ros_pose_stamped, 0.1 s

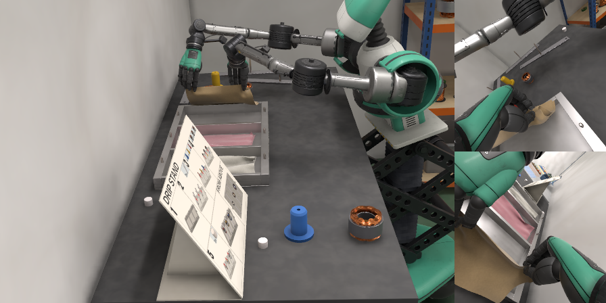R 698 -242 131, 19 0 -98, 19 98 3, 0, tips 15 40 124, 21 51 126, 3 49 125, -13 47 122, -28 48 109. L 514 -207 119, 1 0 -100, 19 98 0, 0, tips 16 -49 121, 19 -62 126, 3 -56 125, -13 -52 122, -28 -54 109. Base. Camera 769 1659 845, -8 -88 -46, -99 13 -7
right_pose: {position: {x: 0.6975, y: -0.2416, z: 0.1311}, orientation: {x: 0.099, y: 0.991, z: 0.008, w: 0.094}}
right_gripper: {position: 0.0000}
right_thumb: {thumb_x: 0.0149, thumb_y: 0.0402, thumb_z: 0.1243}
right_index: {index_x: 0.0214, index_y: 0.0509, index_z: 0.1258}
right_middle: {middle_x: 0.0031, middle_y: 0.0491, middle_z: 0.1253}
right_ring: {ring_x: -0.0127, ring_y: 0.0467, ring_z: 0.1218}
right_little: {little_x: -0.0276, little_y: 0.0484, little_z: 0.1095}
left_pose: {position: {x: 0.5139, y: -0.2072, z: 0.1190}, orientation: {x: 0.098, y: 0.995, z: -0.002, w: 0.003}}
left_gripper: {position: 0.0000}
left_thumb: {thumb_x: 0.0159, thumb_y: -0.0486, thumb_z: 0.1210}
left_index: {index_x: 0.0191, index_y: -0.0617, index_z: 0.1263}
left_middle: {middle_x: 0.0032, middle_y: -0.0560, middle_z: 0.1253}
left_ring: {ring_x: -0.0126, ring_y: -0.0521, ring_z: 0.1219}
left_little: {little_x: -0.0276, little_y: -0.0539, little_z: 0.1092}
base: {forward: 0.0000, left: 0.0000, turn_left: 0.000}

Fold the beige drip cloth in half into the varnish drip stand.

right_pose: {position: {x: 0.6996, y: -0.2291, z: 0.1245}, orientation: {x: 0.100, y: 0.991, z: 0.018, w: 0.092}}
right_thumb: {thumb_x: 0.0201, thumb_y: 0.0747, thumb_z: 0.1059}
right_index: {index_x: 0.0195, index_y: 0.0309, index_z: 0.1164}
right_middle: {middle_x: 0.0048, middle_y: 0.0396, middle_z: 0.1199}
right_little: {little_x: -0.0277, little_y: 0.0493, little_z: 0.1094}
left_pose: {position: {x: 0.5156, y: -0.1959, z: 0.1125}, orientation: {x: 0.098, y: 0.995, z: -0.001, w: 0.002}}
left_thumb: {thumb_x: 0.0195, thumb_y: -0.0720, thumb_z: 0.1078}
left_index: {index_x: 0.0195, index_y: -0.0389, index_z: 0.1171}
left_middle: {middle_x: 0.0043, middle_y: -0.0475, middle_z: 0.1211}
left_ring: {ring_x: -0.0126, ring_y: -0.0529, ring_z: 0.1219}
left_little: {little_x: -0.0275, little_y: -0.0538, little_z: 0.1091}
base: {forward: 0.0002, left: 0.0001, turn_left: 0.000}
